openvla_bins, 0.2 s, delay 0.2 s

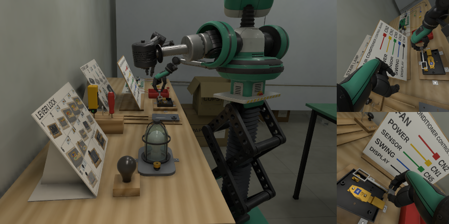R -58 -148 1723, -5 93 36, -100 -1 -10, 13, tips 14 34 124, 23 62 125, 6 62 125, -10 43 56, -22 42 51. L -108 -220 1470, -4 95 30, 59 27 -76, 15, tips 15 -26 125, 15 -68 126, 6 -43 74, -10 -40 66, -21 -39 59. Base. Camera 488, 4 -95 -31

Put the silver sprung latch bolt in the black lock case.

128 135 130 128 128 128 0 128 128 128 128 128 128 128 128 128 128 128 128 128 128 128 128 128 128 128 128 128 41 128 128 128 128 128 128 128 128 128 128 128 128 128 128 128 128 128 128
